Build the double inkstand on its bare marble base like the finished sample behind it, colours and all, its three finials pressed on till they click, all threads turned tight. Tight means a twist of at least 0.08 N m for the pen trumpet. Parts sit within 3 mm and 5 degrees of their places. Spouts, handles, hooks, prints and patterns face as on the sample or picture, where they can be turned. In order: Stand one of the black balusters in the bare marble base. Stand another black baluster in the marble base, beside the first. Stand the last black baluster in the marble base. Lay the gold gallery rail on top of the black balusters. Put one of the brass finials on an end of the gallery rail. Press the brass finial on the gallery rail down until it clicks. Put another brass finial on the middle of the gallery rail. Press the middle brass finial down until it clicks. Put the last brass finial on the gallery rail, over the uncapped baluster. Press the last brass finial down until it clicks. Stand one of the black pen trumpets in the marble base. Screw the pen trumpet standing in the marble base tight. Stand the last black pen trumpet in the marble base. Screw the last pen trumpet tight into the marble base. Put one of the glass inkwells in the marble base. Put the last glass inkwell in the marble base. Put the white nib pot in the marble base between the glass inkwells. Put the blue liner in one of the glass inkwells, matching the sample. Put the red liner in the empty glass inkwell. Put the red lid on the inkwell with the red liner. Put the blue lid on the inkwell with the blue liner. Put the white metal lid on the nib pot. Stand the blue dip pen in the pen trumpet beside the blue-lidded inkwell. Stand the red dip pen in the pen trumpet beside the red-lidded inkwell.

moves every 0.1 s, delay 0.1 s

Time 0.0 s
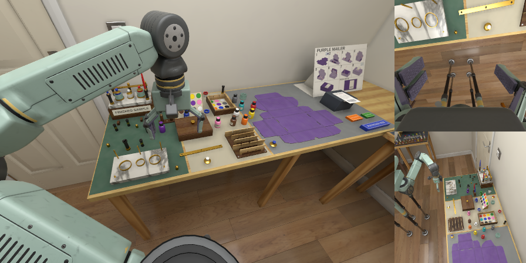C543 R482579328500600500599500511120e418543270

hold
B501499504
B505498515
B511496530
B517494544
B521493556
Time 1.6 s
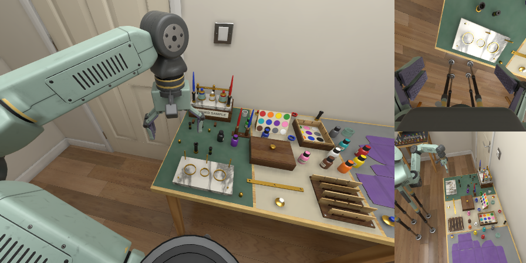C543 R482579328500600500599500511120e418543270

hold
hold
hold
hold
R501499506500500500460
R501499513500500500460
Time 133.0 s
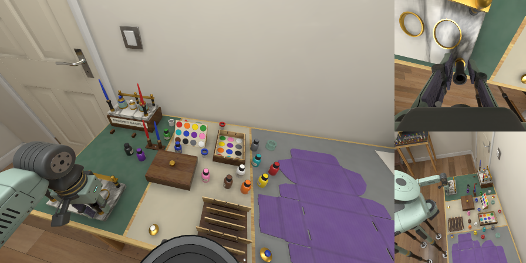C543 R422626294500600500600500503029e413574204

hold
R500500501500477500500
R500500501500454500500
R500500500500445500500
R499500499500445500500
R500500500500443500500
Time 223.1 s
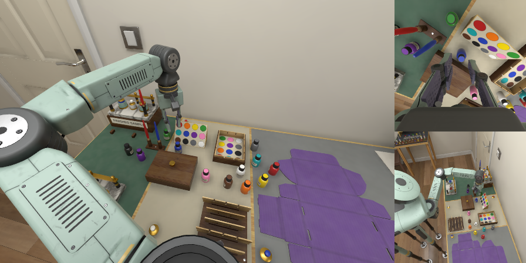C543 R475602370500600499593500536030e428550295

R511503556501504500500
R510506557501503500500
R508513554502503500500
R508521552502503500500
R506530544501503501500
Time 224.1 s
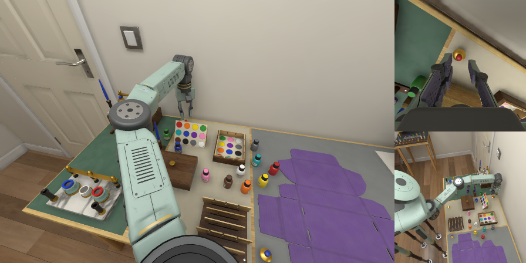C543 R483623408500600500596500529030e456566322

R499502500
hold
hold
R499507500
R499513500
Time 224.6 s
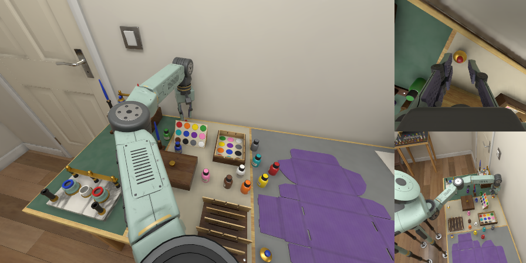C543 R483624409500600500596500529030e455567322

R499517500
R499514500
R500508500
hold
hold
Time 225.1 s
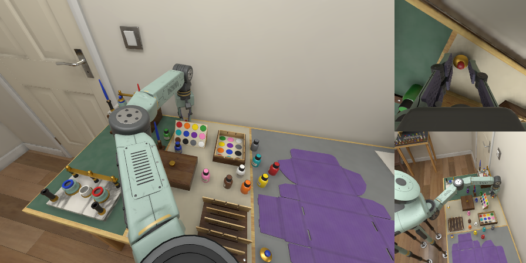C543 R482630408500600500596500529030e455570322

R500500499500500500470
hold
hold
hold
hold
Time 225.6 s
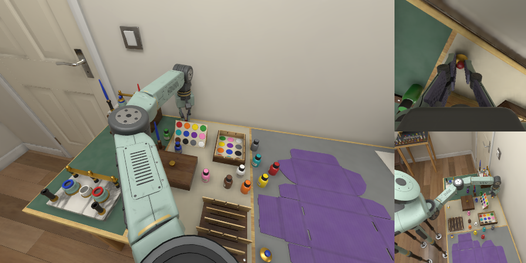C543 R482630408500600500596500529012e454570322

hold
hold
hold
R500498500
R500491500
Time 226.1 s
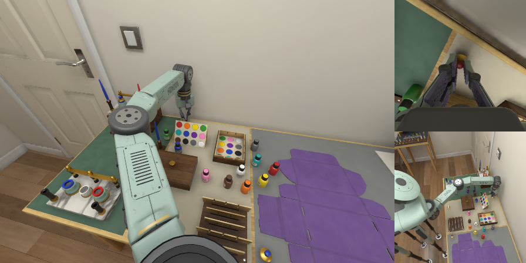C543 R482629408500600500596500529011e454569322

R500481500
R500467497
R499457493
R497452485
R495453477
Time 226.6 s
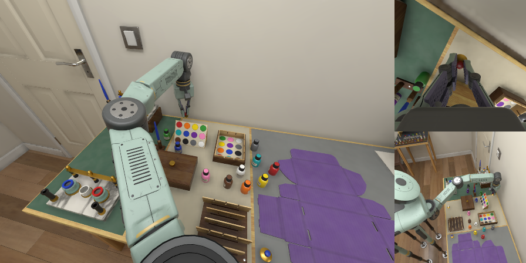C543 R482610404500600501596500529011e453561320

R493459466
R492467458e469475470
R490477451
R490486449
R489494446
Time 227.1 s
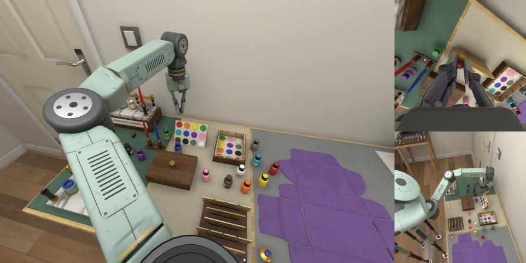C543 R477596380499600501596500529011e436549303

R488498445
R485500447
R482500447
R479501449
R475501451
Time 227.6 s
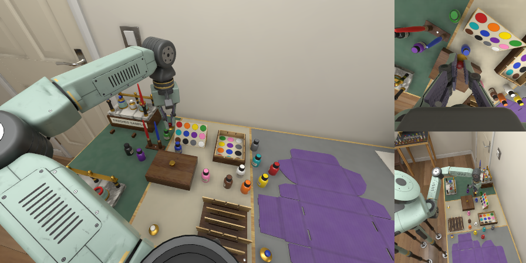C543 R469596355499600501596500529011e420547280

R471501453
R468500455e482503448
R464500457
R461501460
R458501464
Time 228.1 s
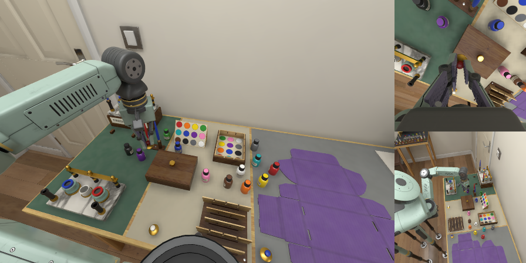C543 R449596331500600501596500529011e411550253

R455501466
R455502468
R454504468e499512457
R455509469e501512459
R456514470
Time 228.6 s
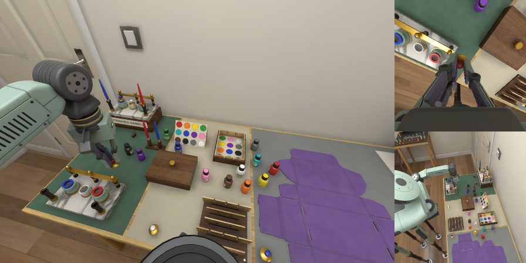C543 R426598314500600500596500529011e409557229

R463523475
R473529482
R484529489
R494521496
R499512499
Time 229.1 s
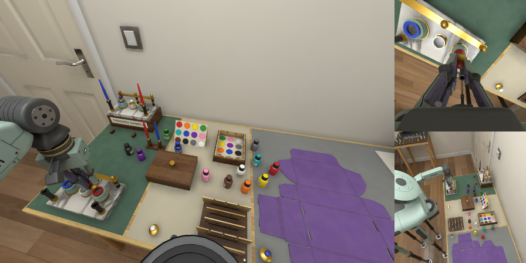C543 R416611307500600500596500529011e409567218

hold
hold
hold
R500504500
R501509499
R501510499
